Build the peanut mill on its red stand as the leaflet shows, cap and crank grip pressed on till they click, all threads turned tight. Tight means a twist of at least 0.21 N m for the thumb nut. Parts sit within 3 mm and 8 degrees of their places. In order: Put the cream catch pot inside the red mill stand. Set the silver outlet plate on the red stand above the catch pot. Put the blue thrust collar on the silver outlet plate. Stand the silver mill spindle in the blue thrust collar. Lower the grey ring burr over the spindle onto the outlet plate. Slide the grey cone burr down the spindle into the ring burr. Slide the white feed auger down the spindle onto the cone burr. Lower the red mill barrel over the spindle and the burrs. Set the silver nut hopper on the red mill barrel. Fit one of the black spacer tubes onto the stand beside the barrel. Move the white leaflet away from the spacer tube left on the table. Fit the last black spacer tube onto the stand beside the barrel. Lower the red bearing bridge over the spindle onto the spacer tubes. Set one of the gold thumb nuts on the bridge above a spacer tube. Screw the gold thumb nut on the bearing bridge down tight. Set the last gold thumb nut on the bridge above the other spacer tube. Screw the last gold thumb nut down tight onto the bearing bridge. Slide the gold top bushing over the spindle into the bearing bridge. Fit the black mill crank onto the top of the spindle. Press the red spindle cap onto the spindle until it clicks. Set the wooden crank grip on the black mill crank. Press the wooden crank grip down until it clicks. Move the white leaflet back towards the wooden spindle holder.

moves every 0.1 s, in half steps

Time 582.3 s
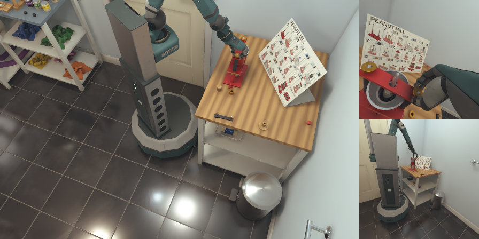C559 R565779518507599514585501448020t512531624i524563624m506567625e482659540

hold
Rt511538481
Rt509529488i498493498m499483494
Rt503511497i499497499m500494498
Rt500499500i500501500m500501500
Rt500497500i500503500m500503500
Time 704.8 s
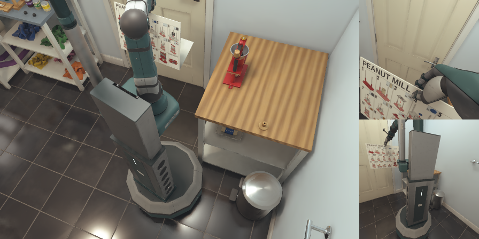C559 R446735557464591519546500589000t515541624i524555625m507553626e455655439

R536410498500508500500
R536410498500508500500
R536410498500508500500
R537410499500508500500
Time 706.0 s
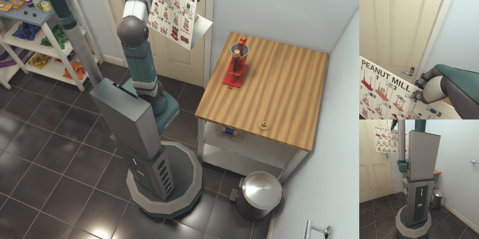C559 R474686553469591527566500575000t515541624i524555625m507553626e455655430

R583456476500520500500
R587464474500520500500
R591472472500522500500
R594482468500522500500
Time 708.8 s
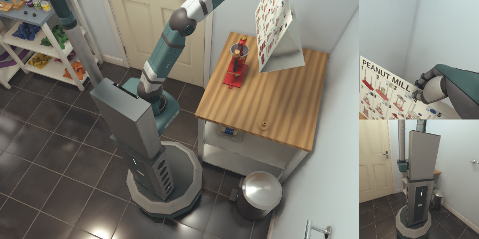C559 R602681510502591540600501494000t515541624i524555625m507552626e495668453

R577546471501510498500
R573552473501508498500
R570556474501508498500
R572556475501508498500
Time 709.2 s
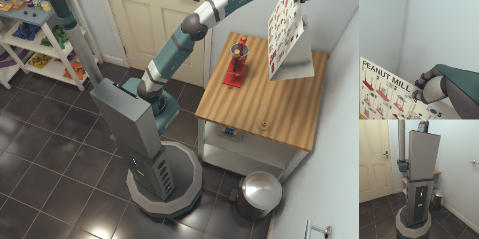C559 R615690506505591540599500488000t515541624i524555625m507552626e506675454

R569558475500508500500
R565562477500506500500
R559570478498506499500
R547576482
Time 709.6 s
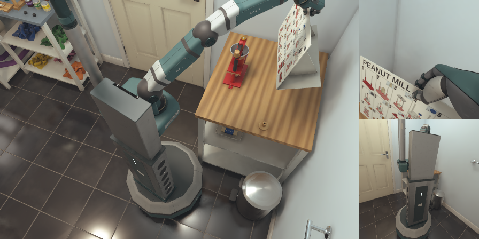C559 R630706501506592540599500483000t515541624i524555625m507552626e516684455

R535582485501504498500
R519588491
R509590494
R502590497
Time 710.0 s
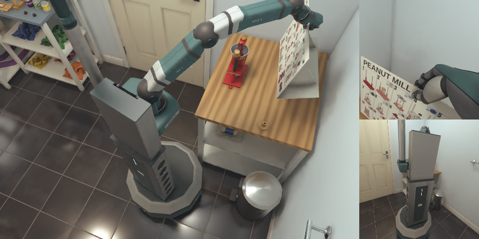C559 R634724500508591540598500482000t515541624i524555625m507552626e517684454

R500586497
R498556499
hold
hold
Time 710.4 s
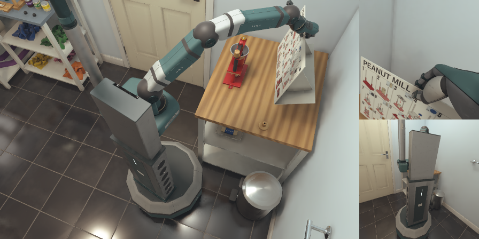C559 R634734500508591540598500482000t515541624i524555625m507552626e516684454

R500496497
R501504498
R500536500
R500572500
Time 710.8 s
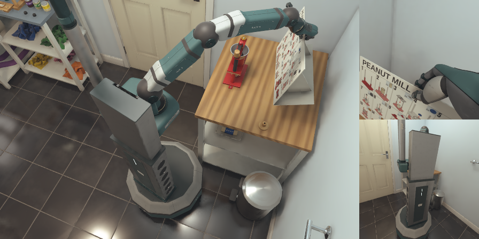C559 R634739500508591540598500482000t515541624i524555625m507552626e517684454

R500592500
R501592498500500500500t501519492m498488494
R500584497
R498578499
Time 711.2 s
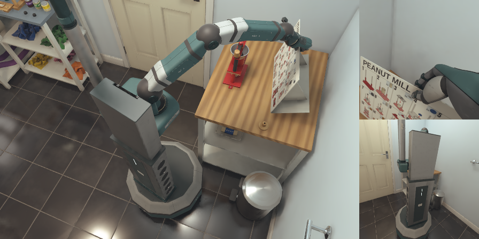C559 R634757500507591540598500482000t515541624i524555625m507552626e519688455

R498564499
R501550498
R515536496
R530528492500502500500
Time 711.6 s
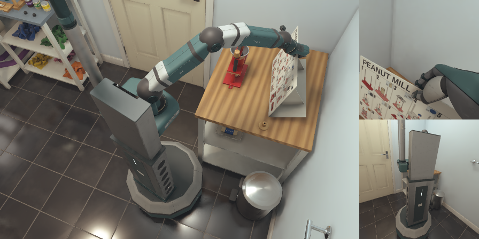C559 R636768499508592540598500482000t515541624i524555625m507552626e522692455

R544520490500504500500
R550516489
R550516489500504500500
R549518490
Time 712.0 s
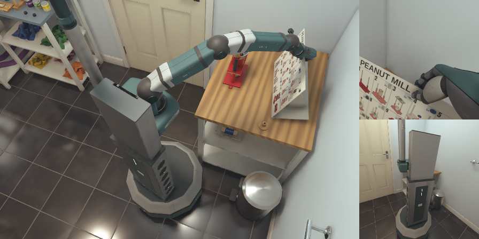C559 R646771497508592539598500479000t515541624i524555625m507552626e529703456

R543520491501504498500
R537520492
R533520494
R531520495500502500500
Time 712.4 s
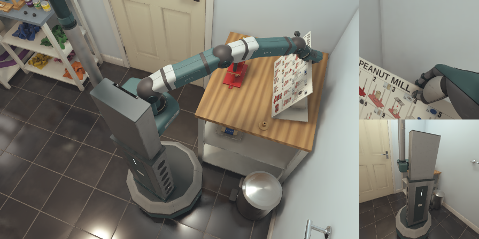C559 R654775496509591539597500477000t516542624i524557625m507553626e534716456

R520516497
hold
Rt501517493i498491497m498487493
hold
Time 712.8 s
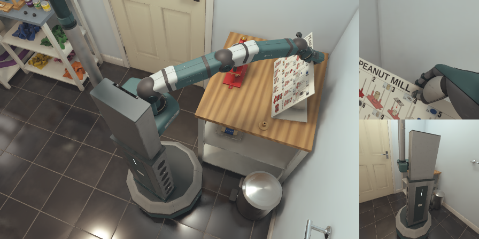C559 R655776496510591540597500477000t517542624i524557625m509553626e536723456

Rt500513495i499493498m497490495
Rt499505498i500498499m498496498
Rt499499500i500501500m499501500
Rt499497500i500503500m500503500
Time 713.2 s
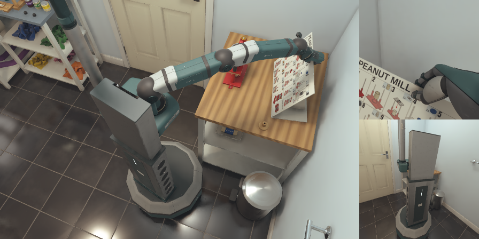C559 R655776496509591540597500477001t517540624i525559626m508555627e536722456

Rt499495500i500505500m500505500
Rt499482500i500515499m500517499
Rt499480500i500519499m499521498
Ri500521498m498519497
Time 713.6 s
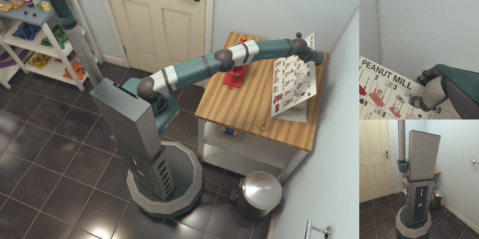C559 R655776496509591540597500477036t515523624i525575625m507573625e536722456

Rt500493500i498512499m499507499
Ri499498500m499500500
R500496500i499492501m500497501
R500478500i500492501
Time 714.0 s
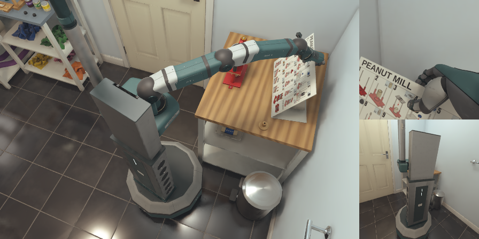C559 R655776496509591540597500477042t515519624i524577625m506575625e536722456

R500456500
R498446499
R498450499
R500468500
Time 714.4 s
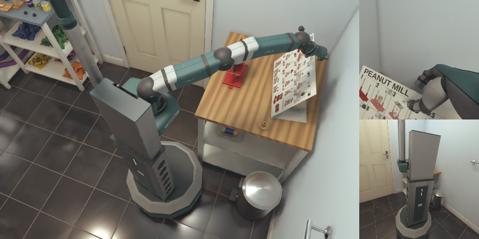C559 R655766495510591540597500477040t515519624i524574625m506575625e536720455

hold
hold
hold
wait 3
R499500502
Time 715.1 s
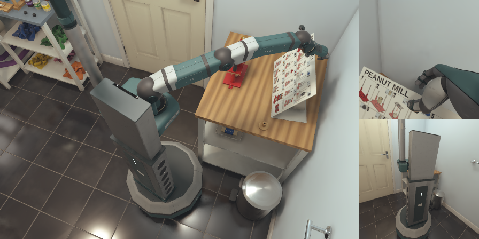C559 R655765496509591540597500477040t515519624i524574625m506575625e536720455

hold
hold
hold
R498480499
R494458498
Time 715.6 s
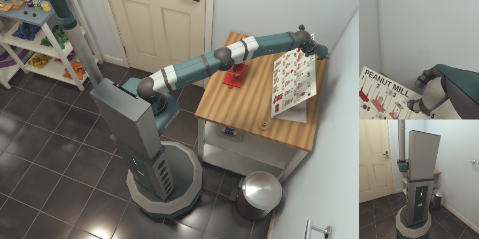C559 R655764496509591540597500477040t515519624i524574625m506575625e535720456

R479440492
R460440487
R454446485
R458464487
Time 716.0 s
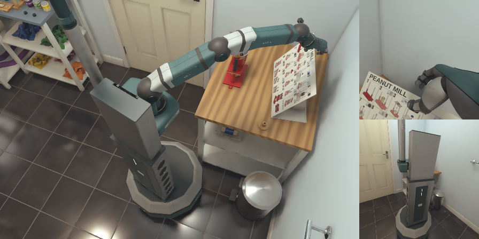C559 R648752494510591540597499477040t515519624i524574625m506575625e529702454

R476484493
hold
hold
hold
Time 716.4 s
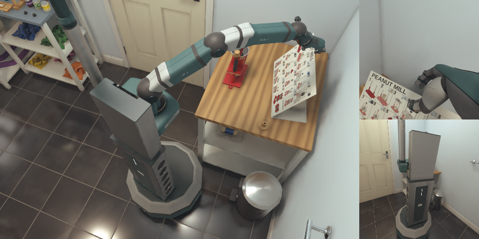C559 R645750493510591540597500477040t515519624i524574625m506575625e526697453

hold
hold
hold
hold
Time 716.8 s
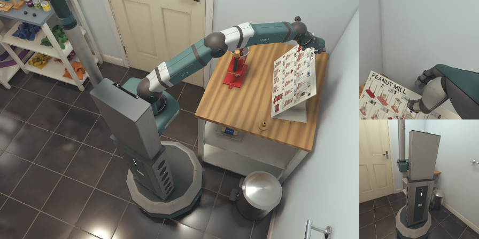C559 R645750493510591539597500477040t515519624i524574625m506575625e526697453

hold
hold
hold
hold
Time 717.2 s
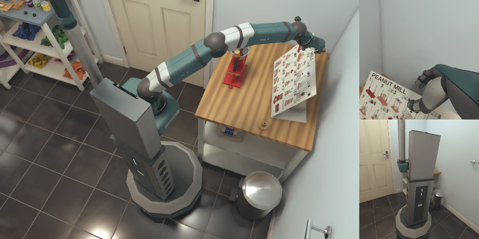C559 R645750493510591539597500477040t515519624i524574625m506575625e526697453

done
